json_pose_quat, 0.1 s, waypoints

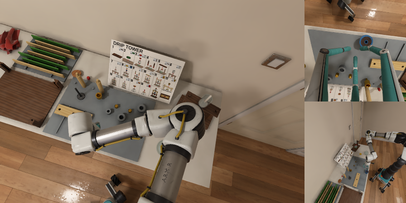R 406 -327 112, -1 0 -100, 99 11 -1, 33, tips 0 -23 199, 20 12 199, -20 12 199. Base. Camera 172 -365 1001, 20 -33 -92, -68 -72 10
{"arm": {"position": [0.406, -0.327, 0.112], "rotation": [0.002, -0.665, -0.747, 0.003], "gripper": 0.033, "thumb": [0.000, -0.023, 0.199], "index": [0.020, 0.012, 0.199], "middle": [-0.020, 0.012, 0.199]}, "base": [0.000, 0.000, 0.000]}

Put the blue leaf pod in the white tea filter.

{"arm": {"position": [0.425, -0.284, 0.095], "rotation": [-0.002, -0.632, -0.775, 0.001], "gripper": 0.034, "index": [0.021, 0.012, 0.199]}}
